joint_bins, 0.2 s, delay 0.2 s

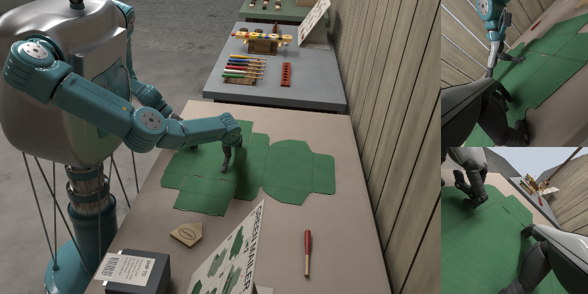R joints 64 -4 -81 50 83 -46 -44, 487 123 -4, 2 2 -100, 8 100 2, 96, tips 15 -37 105, 21 129 107, 4 133 107. L joints -12 27 -38 133 -24 -71 49, 314 147 -1, 12 0 -99, -99 0 -12, 28, tips 16 -17 107, 16 -77 107, 6 -43 75. Torso joints 305. Base. Camera 685 -1021 777, -17 83 -53, 98 22 3

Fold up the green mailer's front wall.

128 128 128 127 128 128 127 255 128 128 128 128 128 128 128 127 129 132 127 129 125 131 128 127 75 128 128 128 128 128 128 128 128 128 128 128 128 128
